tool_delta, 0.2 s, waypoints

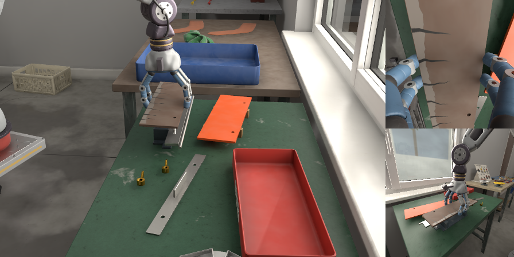R -73 444 1150, 5 100 1, 99 -5 -10, 91, tips 18 -50 148, 18 57 148, -18 57 148, -18 -49 147. Base. Camera 532, 0 42 91, 100 0 0

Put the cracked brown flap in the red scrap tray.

R481513490500499500485t500507500i500485501m500481501r500521498 B500500500
